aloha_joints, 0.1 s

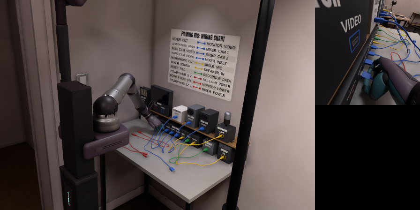R joints -36 82 -6 52 -46 57 168, 672 220 22, 49 3 -87, -3 -100 -6, 6, tips 19 32 107, 18 63 108, 6 45 63, -10 41 58, -20 38 54. Torso joints 785. Base. Camera -591 -1021 858, 66 67 -34, 72 -69 5
[-0.623, 1.439, -0.098, 0.909, -0.808, 1.003, 2.925, 0.06, 0.019, 0.032, 0.107, 0.018, 0.063, 0.108, 0.006, 0.045, 0.063, -0.010, 0.041, 0.058, -0.020, 0.038, 0.054, 0.785, 0.000, 0.000, 0.000]

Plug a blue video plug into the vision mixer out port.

[-0.600, 1.481, -0.077, 0.787, -0.767, 1.087, 2.890, 0.00, 0.022, 0.059, 0.088, 0.024, 0.034, 0.088, 0.006, 0.044, 0.063, -0.010, 0.041, 0.057, -0.020, 0.038, 0.055, 0.785, 0.000, 0.000, 0.000]
